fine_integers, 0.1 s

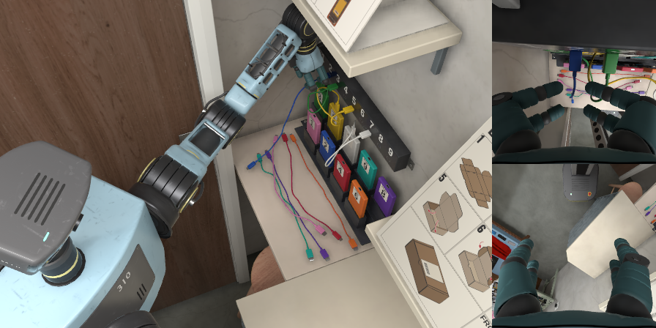R 331 -81 565, 0 0 -100, 0 100 0, 112, tips 19 -66 131, 19 66 131, -19 66 131, -19 -66 131. L 128 780 306, 8 17 -98, 79 -61 -4, 25, tips 19 21 109, 19 -21 109, -19 -21 109, -19 21 109. Base. Camera 502 -124 1240, -34 50 -80, 87 49 -6
33086,-8100,56463,-3,-31387,36,11170,1856,-6585,13116,1857,6570,13121,-1857,6570,13121,-1857,-6569,13122,12839,78033,30610,-27108,-13298,-2173,2527,1856,2081,10922,1857,-2066,10913,-1857,-2084,10902,-1857,2084,10931,0,0,0

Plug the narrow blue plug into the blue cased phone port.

33024,-8124,56473,-2,-31398,34,11170,1856,-6583,13117,1857,6567,13123,-1857,6567,13123,-1857,-6567,13123,11190,76091,31024,-27137,-13322,-2091,2537,1856,2090,10916,1857,-2075,10907,-1857,-2103,10892,-1857,2103,10921,8,16,-2
